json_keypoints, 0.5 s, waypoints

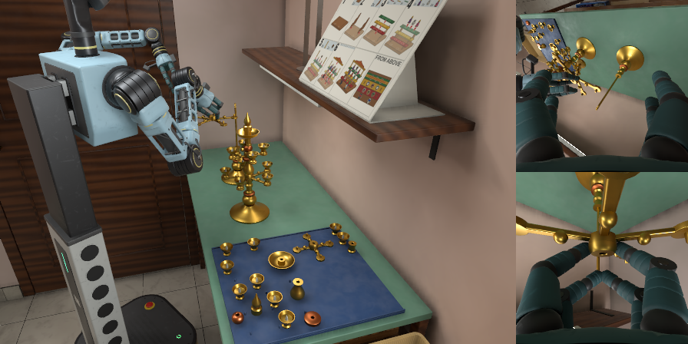R 490 -22 345, 67 14 -73, -20 98 0, 24, tips 19 -19 130, 19 21 131, -19 5 126, -19 -6 126. L 460 201 420, -1 -59 -81, 56 66 -50, 112, tips 19 66 131, 19 -66 131, -19 -66 131, -19 66 131. Base. Camera -369 -1130 782, 63 63 -45, 71 -71 -1
{"right": {"points": [409.6, -38.7, 432.4, 494.5, -43.4, 345.1, 485.7, -0.7, 345.1], "thumb": [18.9, -18.6, 130.4], "index": [18.6, 21.2, 131.2], "middle": [-18.6, 5.2, 126.0], "ring": [-18.6, -5.5, 125.9]}, "left": {"points": [462.2, 272.0, 516.9, 497.2, 244.8, 387.3, 423.7, 157.4, 452.7], "thumb": [18.6, 66.1, 131.0], "index": [18.6, -66.1, 131.0], "middle": [-18.6, -66.1, 131.0], "ring": [-18.6, 66.1, 131.0]}, "base": [0.0, 0.0, 0.000]}

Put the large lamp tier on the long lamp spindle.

{"right": {"points": [514.7, -31.7, 485.8, 603.5, -35.2, 404.0, 599.9, -6.4, 403.9], "thumb": [18.5, 1.9, 122.3], "index": [19.6, -12.8, 113.3], "middle": [-18.6, -9.4, 117.9], "ring": [-18.6, 9.0, 117.8]}, "left": {"points": [462.1, 271.7, 517.1, 497.0, 244.7, 387.5, 423.4, 157.1, 452.9]}, "base": [-0.1, -0.1, 0.000]}
